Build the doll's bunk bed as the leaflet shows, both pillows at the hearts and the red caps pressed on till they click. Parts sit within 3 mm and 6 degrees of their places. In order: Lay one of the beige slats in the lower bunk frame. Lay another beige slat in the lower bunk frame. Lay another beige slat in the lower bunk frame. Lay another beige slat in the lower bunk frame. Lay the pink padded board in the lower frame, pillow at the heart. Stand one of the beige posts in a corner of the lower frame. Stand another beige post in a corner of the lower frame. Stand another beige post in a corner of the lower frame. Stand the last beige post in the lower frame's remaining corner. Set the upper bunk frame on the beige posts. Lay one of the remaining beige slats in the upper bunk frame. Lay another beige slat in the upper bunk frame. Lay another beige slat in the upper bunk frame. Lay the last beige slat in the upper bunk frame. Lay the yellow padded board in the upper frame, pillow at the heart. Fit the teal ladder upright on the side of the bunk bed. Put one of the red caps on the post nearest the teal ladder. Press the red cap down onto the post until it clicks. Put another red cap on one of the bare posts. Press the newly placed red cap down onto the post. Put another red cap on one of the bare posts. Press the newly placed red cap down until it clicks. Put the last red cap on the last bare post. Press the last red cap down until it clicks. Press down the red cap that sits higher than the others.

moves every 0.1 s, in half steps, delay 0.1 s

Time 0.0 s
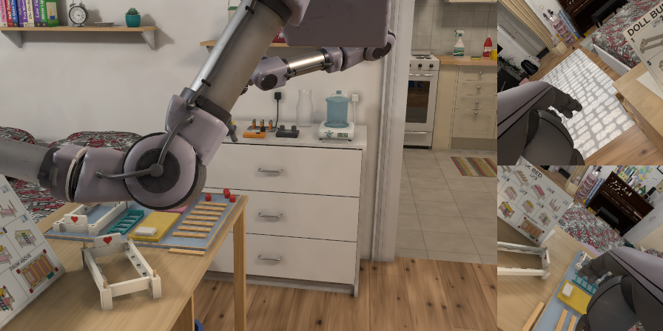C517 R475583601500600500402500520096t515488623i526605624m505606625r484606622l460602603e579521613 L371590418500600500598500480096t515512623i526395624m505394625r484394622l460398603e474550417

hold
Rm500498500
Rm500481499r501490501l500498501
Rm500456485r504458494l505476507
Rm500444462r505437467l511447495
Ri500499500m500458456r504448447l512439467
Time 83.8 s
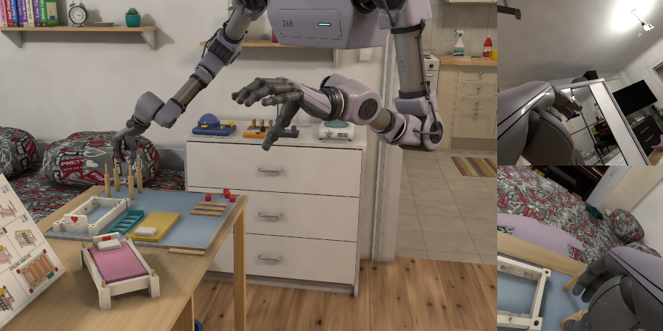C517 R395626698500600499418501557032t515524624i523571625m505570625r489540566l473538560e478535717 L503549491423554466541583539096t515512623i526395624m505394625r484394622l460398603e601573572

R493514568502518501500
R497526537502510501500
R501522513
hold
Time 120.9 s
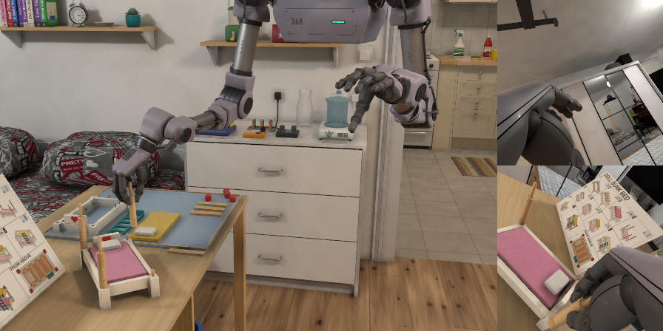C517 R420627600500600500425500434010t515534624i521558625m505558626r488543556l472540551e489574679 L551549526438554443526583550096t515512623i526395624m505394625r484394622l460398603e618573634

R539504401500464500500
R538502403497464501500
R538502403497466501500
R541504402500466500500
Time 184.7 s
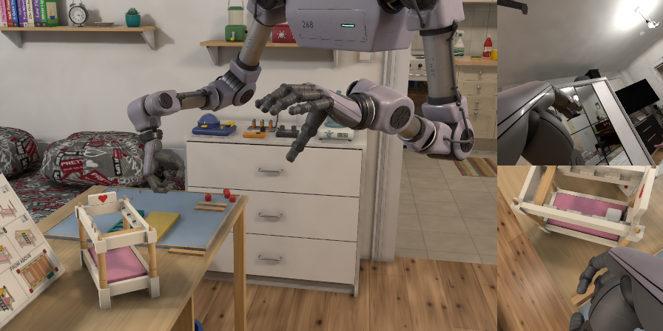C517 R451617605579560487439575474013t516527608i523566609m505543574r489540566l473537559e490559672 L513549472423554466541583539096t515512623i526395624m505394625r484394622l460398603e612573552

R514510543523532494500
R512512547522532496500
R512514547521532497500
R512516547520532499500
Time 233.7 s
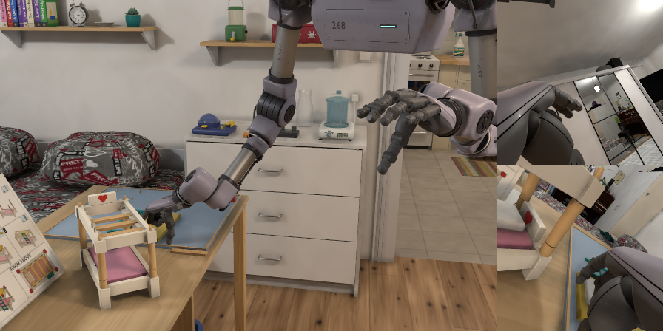C517 R432658613482598509412480544050t515502624i524590625m505543574r489540566l473537559e519570637 L549549454429554454534583545096t515512623i526395624m505394625r484394622l460398603e634573549

R496498492502472501500
R494498491502470501500
R494498491500474500500
R494498494500480500500
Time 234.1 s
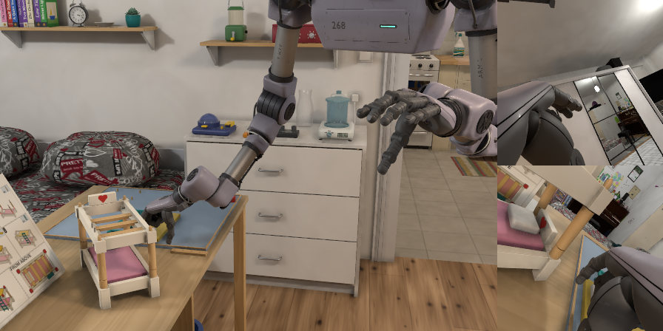C517 R432658612480598506406479528050t515502624i524590625m505543574r489540566l473537559e519569640 L549549454429554454534583545096t515512623i526395624m505394625r484394622l460398603e634573549

hold
hold
hold
hold
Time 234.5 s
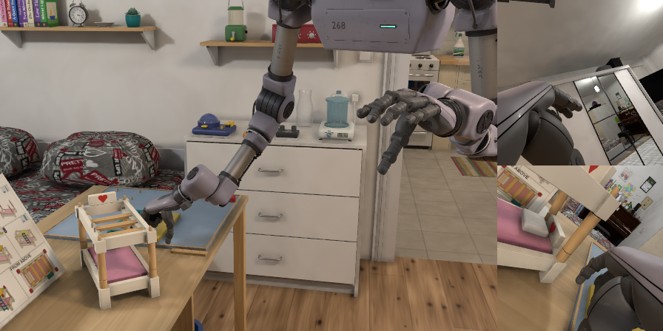C517 R431657611480598505404479519050t515502624i524590625m505543574r489540566l473537559e518568642 L549549454429554454534583545096t515512623i526395624m505394625r484394622l460398603e634573549

R500516500498498499500
R500528500
R500530500
R501520498
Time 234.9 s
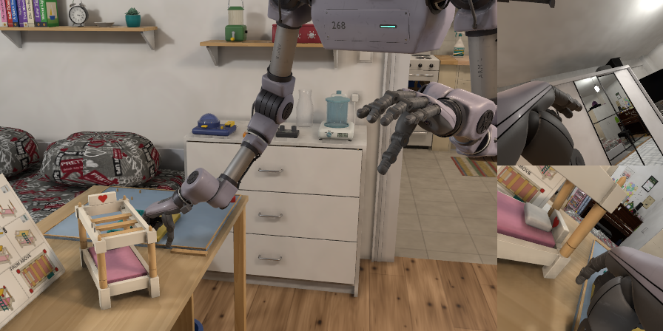C517 R431661611480598504404480519050t515502624i524590625m505543574r489540566l473537559e517569640 L549549454429554454534583545096t515512623i526395624m505394625r484394622l460398603e634573549

R506512502
R509502501
R509496501
R506488499
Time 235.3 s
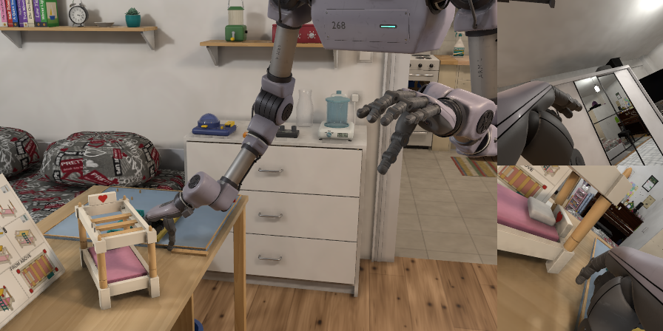C517 R432663611480598504404480519050t515502624i524590625m505543574r489540566l473537559e517569639 L549549454429554454534583545096t515512623i526395624m505394625r484394622l460398603e634573549

R503478499
R500472500
R498480499
hold
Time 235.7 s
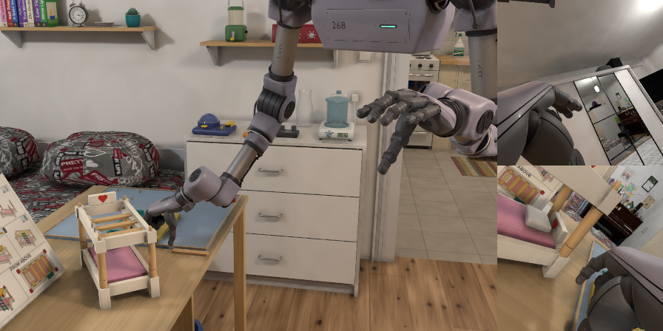C517 R432658611480598504404480519050t515502624i524590625m505543574r489540566l473537559e519568642 L549549454429554454534583545096t515512623i526395624m505394625r484394622l460398603e634573549

R500500500
hold
R502498501500502500500
R509496501500510500500
R520496499500518500500
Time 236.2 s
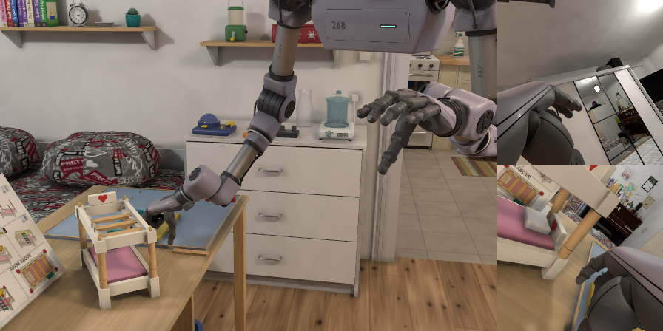C517 R433658611480598504404480520050t515502624i524590625m505543574r489540566l473537559e520568643 L549549454429554454534583545096t515512623i526395624m505394625r484394622l460398603e634573549

R530494498500528500500
R534492499500534500500
R537492498502538501500
R538492497502538501500
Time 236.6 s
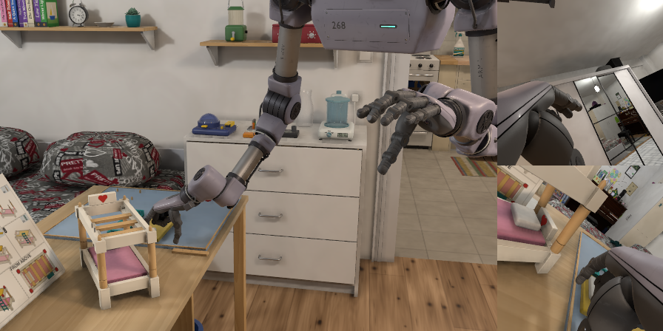C517 R438657611481598507409480536050t515502624i524590625m505543574r489540566l473537559e523569640 L549549454429554454534583545096t515512623i526395624m505394625r484394622l460398603e634573549

R540492498500538500500
R539494499500538500500
R539496499502538501500
R535496497500536500500
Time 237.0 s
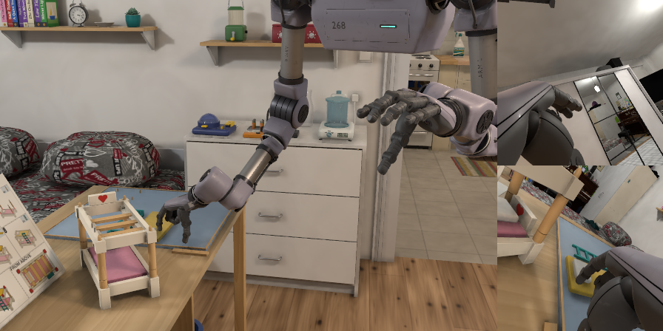C517 R446655611483598512422479560050t515502624i524590625m505543574r489540566l473537559e528571635 L549549454429554454534583545096t515512623i526395624m505394625r484394622l460398603e634573549

R535498497501536498500
R536500500501538498500
R539502499501538498500
R536502500500536500500
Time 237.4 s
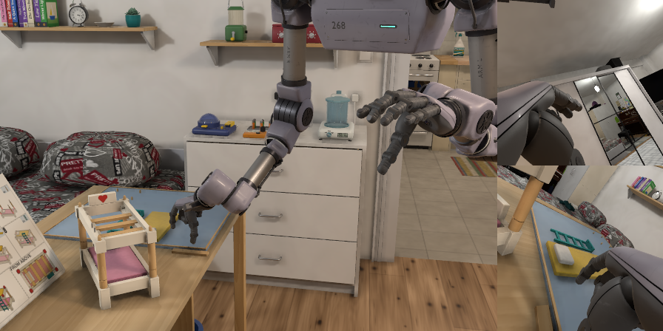C517 R455655611488598517443479580050t515502624i524590625m505543574r489540566l473537559e531573627 L549549454429554454534583545096t515512623i526395624m505394625r484394622l460398603e634573549

R536504500502534501500
R534506499502536501500
R534508499501536498500
R534508499501536498500
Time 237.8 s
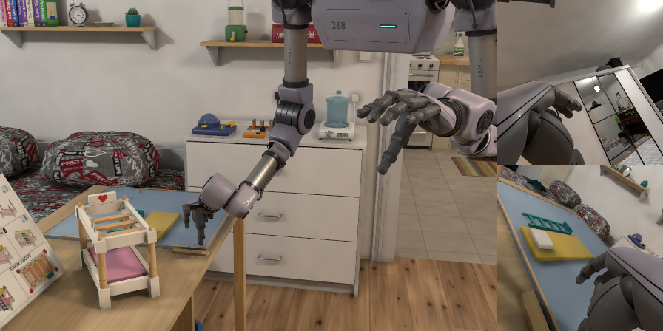C517 R463655611492598520465479591050t515502624i524590625m505543574r489540566l473537559e531574622 L549549454429554454534583545096t515512623i526395624m505394625r484394622l460398603e634573549

R533506501501534498500
R533506501500532500500
R526506501500526500500
R520504499500520500500
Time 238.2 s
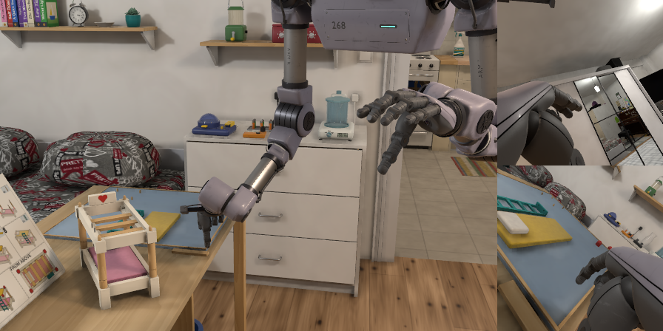C517 R470657611497598521487479597050t515502624i524590625m505543574r489540566l473537559e530575619 L549549454429554454534583545096t515512623i526395624m505394625r484394622l460398603e634573549

R510502499
R504500501501504498500
hold
hold
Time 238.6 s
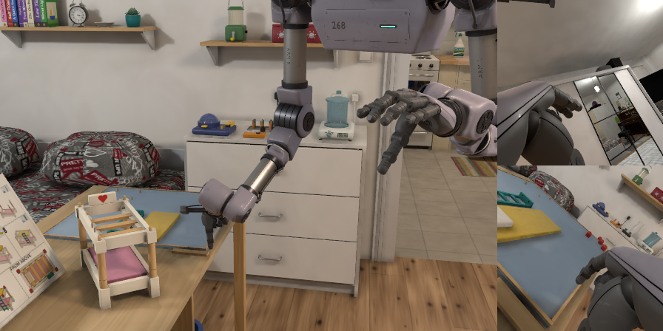C517 R472657611498598522494478597050t515502624i524590625m505543574r489540566l473537559e530575618 L549549454429554454534583545096t515512623i526395624m505394625r484394622l460398603e634573549

R500516500498498499500
R500532500
R499530502
R496520499
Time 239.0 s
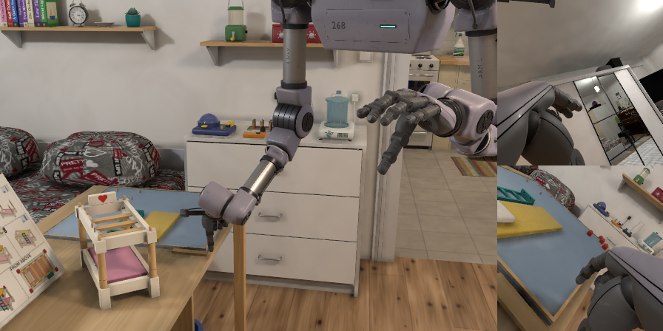C517 R472660612499598521493479597050t515502624i524590625m505543574r489540566l473537559e529575617 L549549454429554454534583545096t515512623i526395624m505394625r484394622l460398603e634573549

R492510502
R488502504
R486496503
R489490502
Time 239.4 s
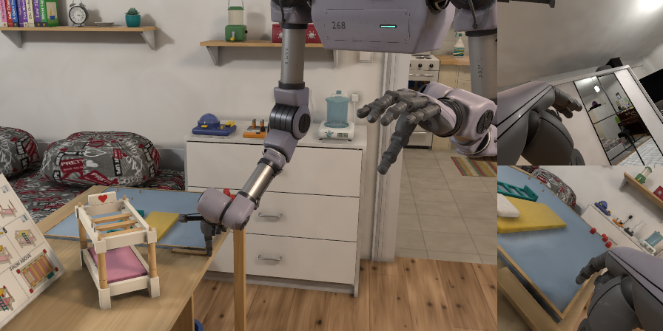C517 R470663612499598521493479598050t515502624i524590625m505543574r489540566l473537559e526575616 L549549454429554454534583545096t515512623i526395624m505394625r484394622l460398603e634573549

R494478501
R499470502
R502478501
hold
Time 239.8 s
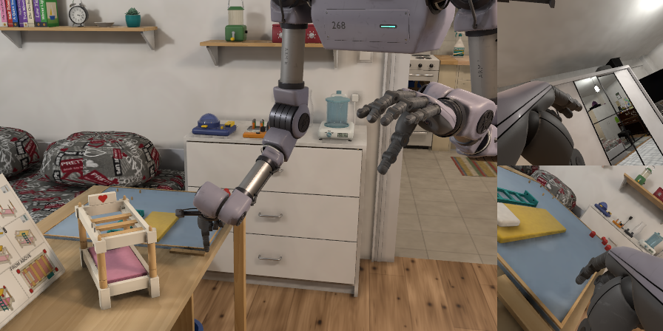C517 R469659612499598521493479598050t515502624i524590625m505543574r489540566l473537559e527575618 L549549454429554454534583545096t515512623i526395624m505394625r484394622l460398603e634573549

hold
hold
R504498498
R508498496
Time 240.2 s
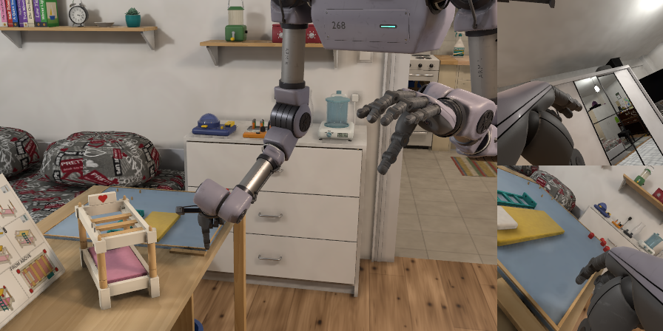C517 R469658612499598521493479598050t515502624i524590625m505543574r489540566l473537559e528575618 L549549454429554454534583545096t515512623i526395624m505394625r484394622l460398603e634573549

R507498497499502502500
R503500499
R500500500500500500500
hold
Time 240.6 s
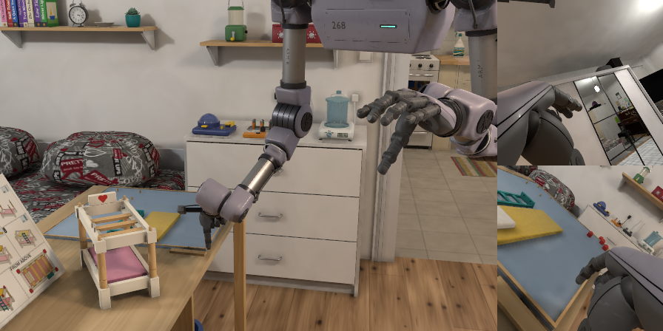C517 R470657612498598520494479598050t515502624i524590625m505543574r489540566l473537559e529575618 L549549454429554454534583545096t515512623i526395624m505394625r484394622l460398603e634573549

hold
R501514503
R501528503
R499528502
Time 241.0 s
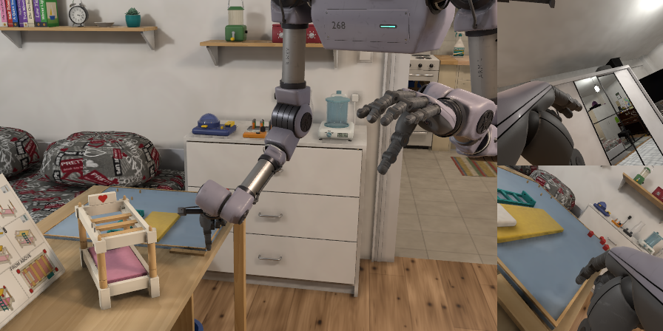C517 R470659612499598521494479598050t515502624i524590625m505543574r489540566l473537559e528575618 L549549454429554454534583545096t515512623i526395624m505394625r484394622l460398603e634573549

R496518499
R492510502
R488502504
R486496503
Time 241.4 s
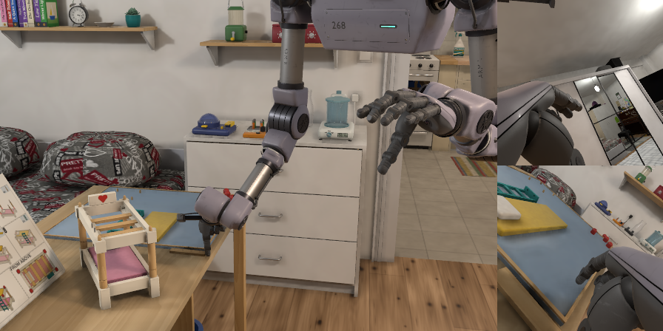C517 R469663612498598521494479598050t515502624i524590625m505543574r489540566l473537559e526575615 L549549454429554454534583545096t515512623i526395624m505394625r484394622l460398603e634573549

R489490502
R496478499
R502470501
R502478501
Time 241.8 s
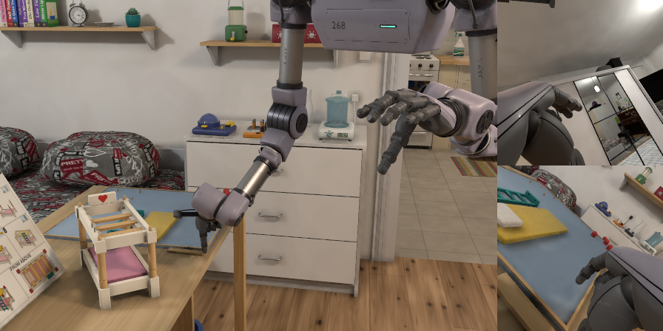C517 R467660612498598521494479598050t515502624i524590625m505543574r489540566l473537559e525575617 L549549454429554454534583545096t515512623i526395624m505394625r484394622l460398603e634573549

hold
hold
hold
R504498498501500498500
R508496496
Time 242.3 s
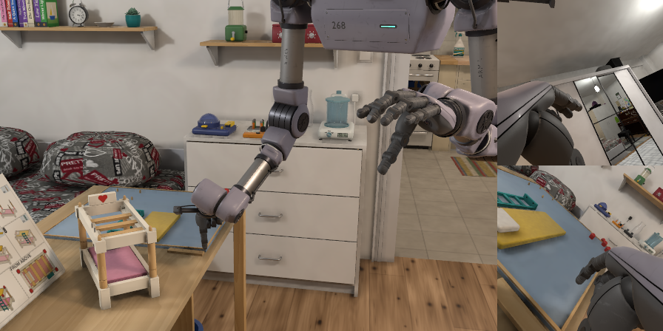C517 R468658612499598521494479598050t515502624i524590625m505543574r489540566l473537559e527575618 L549549454429554454534583545096t515512623i526395624m505394625r484394622l460398603e634573549

hold
hold
R500500500
hold
R500502500
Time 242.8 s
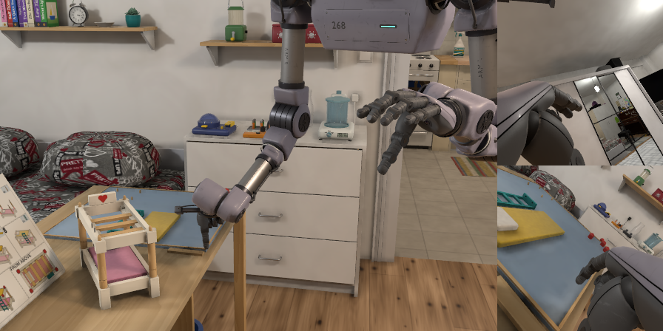C517 R469657612499598521493479598050t515502624i524590625m505543574r489540566l473537559e527575618 L549549454429554454534583545096t515512623i526395624m505394625r484394622l460398603e634573549

R500516500
R500528500499502502500
R500528500
R499518502
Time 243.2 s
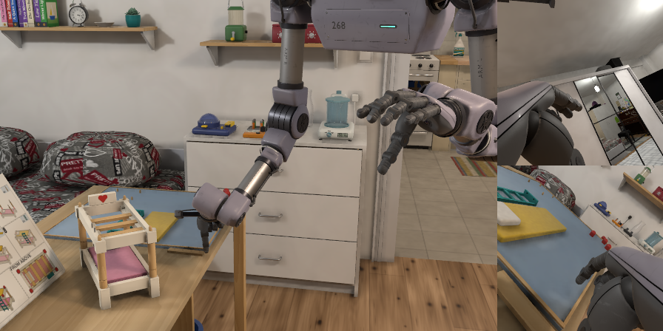C517 R469662612499598521494479598050t515502624i524590625m505543574r489540566l473537559e526575616 L549549454429554454534583545096t515512623i526395624m505394625r484394622l460398603e634573549

R492508502
R488502504
R485496504
R489490502
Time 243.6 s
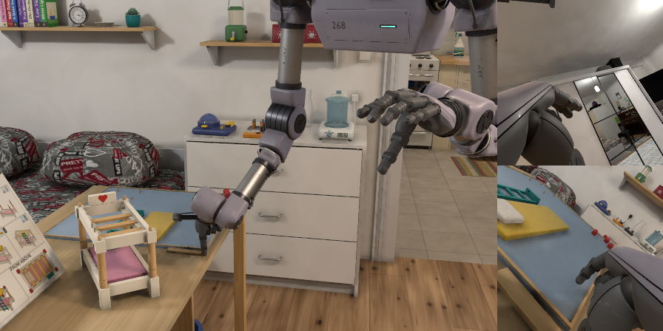C517 R467663612499598521494479598050t515502624i524590625m505543574r489540566l473537559e524575615 L549549454429554454534583545096t515512623i526395624m505394625r484394622l460398603e634573549

R494478501
R501472503
R502478501
hold
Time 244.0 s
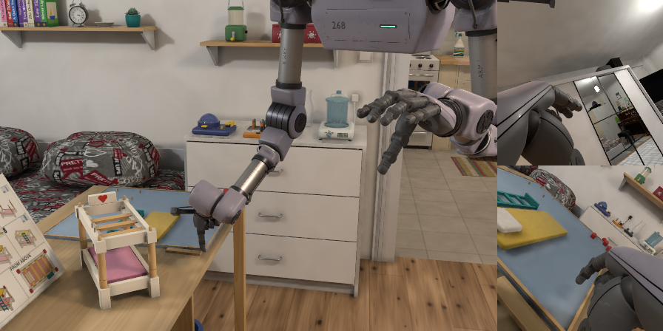C517 R466658613499598521494479598050t515502624i524590625m505543574r489540566l473537559e525575618 L549549454429554454534583545096t515512623i526395624m505394625r484394622l460398603e634573549

hold
hold
R507500504501498498500
R510498507
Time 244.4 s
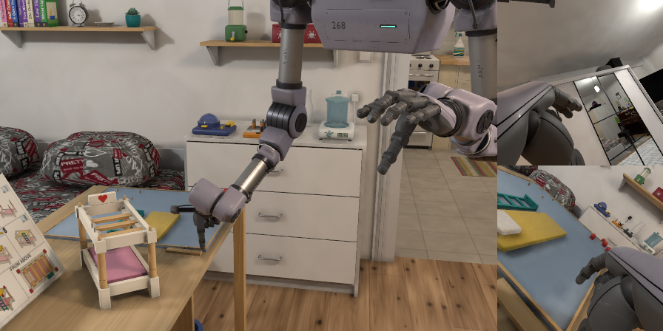C517 R466658613499598521494479598050t515502624i524590625m505543574r489540566l473537559e525575618 L549549454429554454534583545096t515512623i526395624m505394625r484394622l460398603e634573549

hold
R503500502
hold
hold
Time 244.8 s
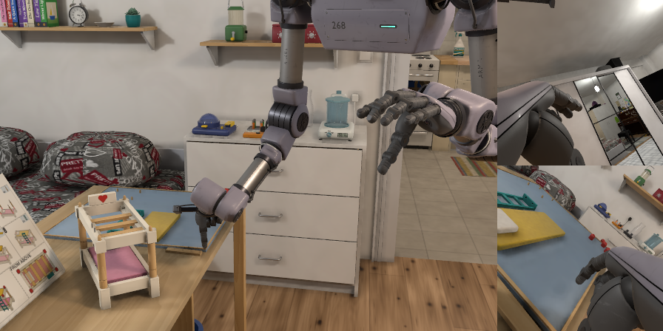C517 R467658613499598521493479598050t515502624i524590625m505543574r489540566l473537559e526575619 L549549454429554454534583545096t515512623i526395624m505394625r484394622l460398603e634573549

R500514500502500501500
R500528500
R498528499
R499518502
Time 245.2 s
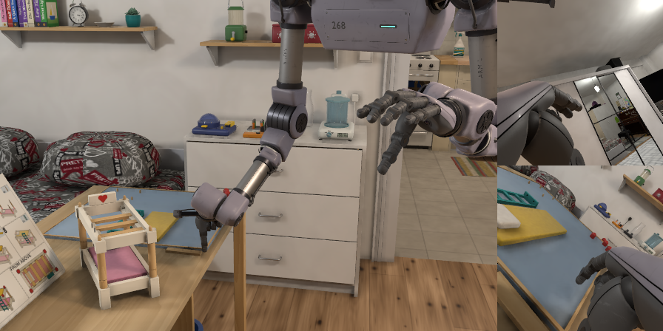C517 R467662614499598522493478597050t515502624i524590625m505543574r489540566l473537559e525575616 L549549454429554454534583545096t515512623i526395624m505394625r484394622l460398603e634573549

R494508506
R490502508
R488496507
R489490505
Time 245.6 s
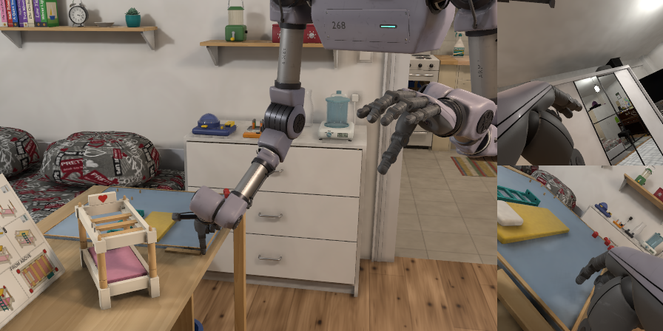C517 R466663615499598522493478597050t515502624i524590625m505543574r489540566l473537559e524575616 L549549454429554454534583545096t515512623i526395624m505394625r484394622l460398603e634573549

R496478502
R500470500
R503478499
hold
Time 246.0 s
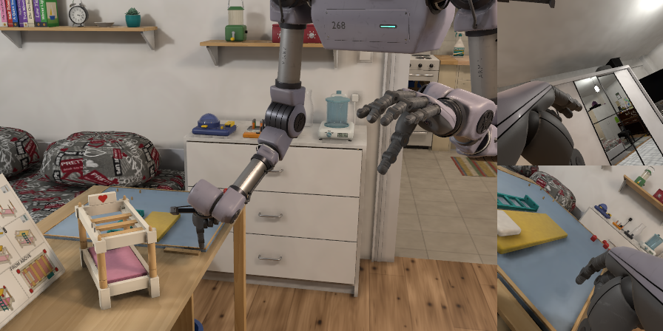C517 R465658615499598522493478597050t515502624i524590625m505543574r489540566l473537559e524575619 L549549454429554454534583545096t515512623i526395624m505394625r484394622l460398603e634573549

hold
hold
R504512501
R509524501499502502500
R507526500
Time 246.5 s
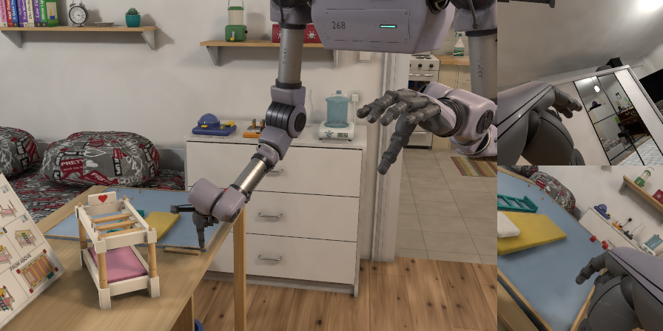C517 R465659615499598522493478597050t515502624i524590625m505543574r489540566l473537559e525575619 L549549454429554454534583545096t515512623i526395624m505394625r484394622l460398603e634573549

R503518499
R496510499
R491504499
R488502497
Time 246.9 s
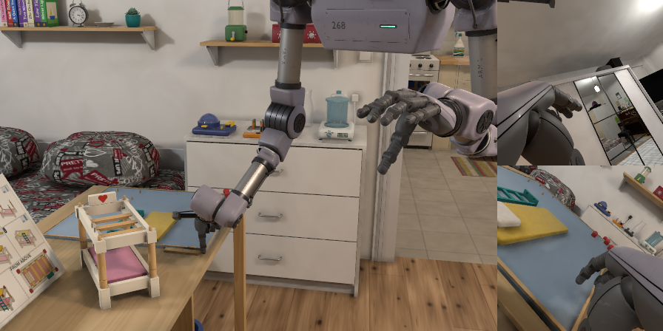C517 R466663615498598521494479598050t515502624i524590625m505543574r489540566l473537559e524575617 L549549454429554454534583545096t515512623i526395624m505394625r484394622l460398603e634573549

R486500496
R487500494
R486500493
R487500491
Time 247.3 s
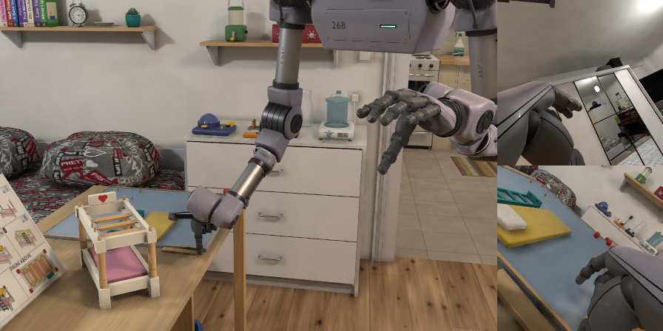C517 R464663614498598521494479598050t515502624i524590625m505543574r489540566l473537559e521575615 L549549454429554454534583545096t515512623i526395624m505394625r484394622l460398603e634573549

R486500493
R487500494
R486500493
R486500493
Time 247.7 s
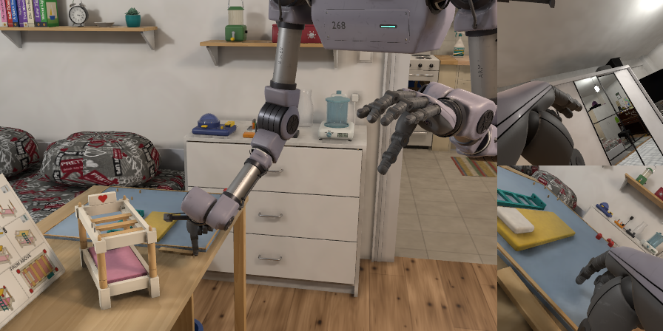C517 R461663612498598521494479598050t515502624i524590625m505543574r489540566l473537559e519575613 L549549454429554454534583545096t515512623i526395624m505394625r484394622l460398603e634573549

R486498496
R489496495
R493492496
R499484497
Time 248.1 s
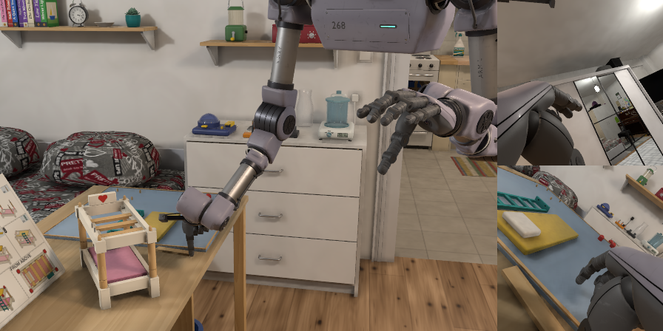C517 R458662611498598521494479598050t515502624i524590625m505543574r489540566l473537559e517574611 L549549454429554454534583545096t515512623i526395624m505394625r484394622l460398603e634573549

R501476498
R503482499
hold
hold
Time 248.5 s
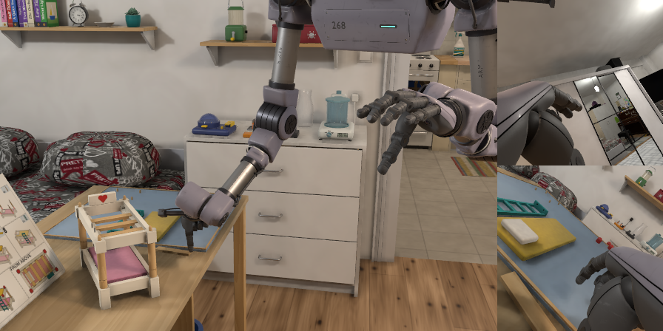C517 R458659611498598521494479598050t515502624i524590625m505543574r489540566l473537559e518575614 L549549454429554454534583545096t515512623i526395624m505394625r484394622l460398603e634573549

hold
R501502510498494499500
R502502518499488497500
R504504527501484498500
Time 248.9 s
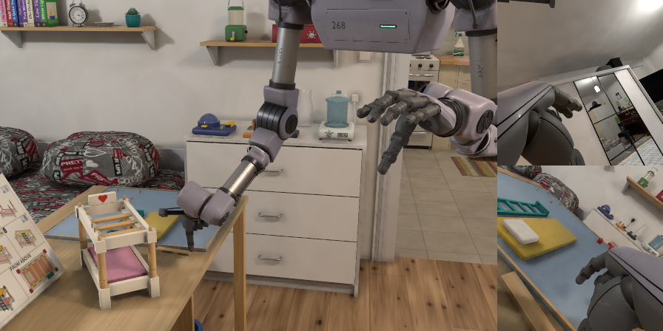C517 R458659612498598521492479597050t515502624i524590625m505543574r489540566l473537559e518575614 L549549453429554454534583545096t515512623i526395624m505394625r484394622l460398603e634573549

R503504524500484500500
R504508519500488500500
R503510514500492500500
R501512506
